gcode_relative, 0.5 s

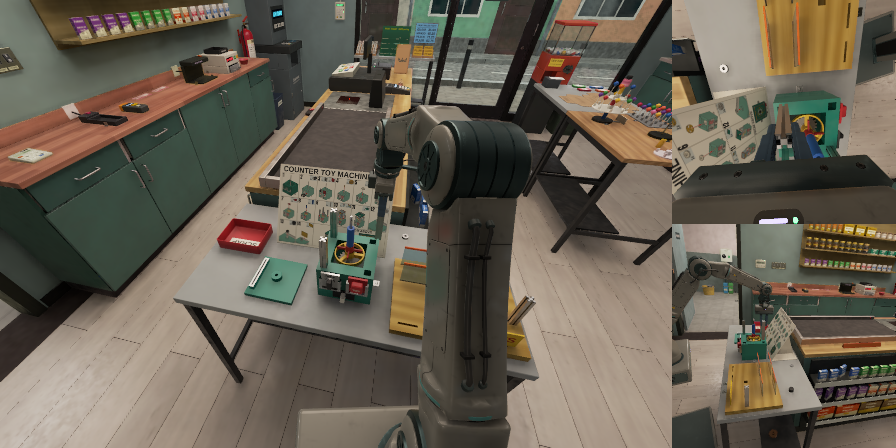R 616 0 249, 0 0 -100, -97 24 0, 20. Base. Head -1 41. Camera 8 148 735, 75 -2 -66, -3 -100 0

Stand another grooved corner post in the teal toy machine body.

G91 G1 X7.5 Y9.2 Z-7.2 A0.0 B0.0 C-0.2 S0.0
